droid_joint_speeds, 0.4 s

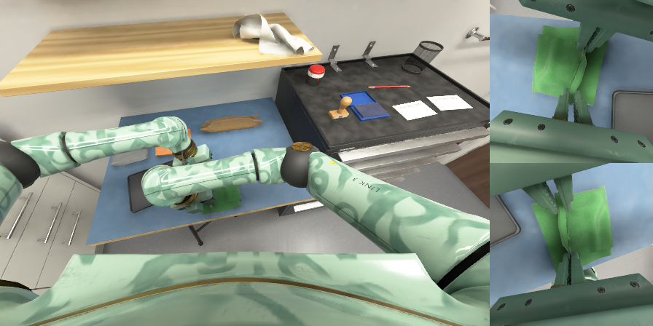R joints 66 -18 -98 80 104 -132 136, 307 115 850, 15 -27 -95, 20 -93 29, 3. L joints 70 44 -89 104 108 -78 -91, 397 130 849, -17 -33 -93, -19 93 -30, 10. Torso joints 343. Base. Head 0 58. Camera 133 0 1365, 53 0 -85, 0 -100 0

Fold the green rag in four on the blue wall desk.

[-0.03, -0.02, 0.01, -0.03, -0.06, 0.04, -0.03, 0.86, 0.01, 0.00, -0.02, 0.01, -0.02, -0.02, 0.05, 0.77, 0.000, 0.000, 0.000, 0.000, 0.00, 0.00]
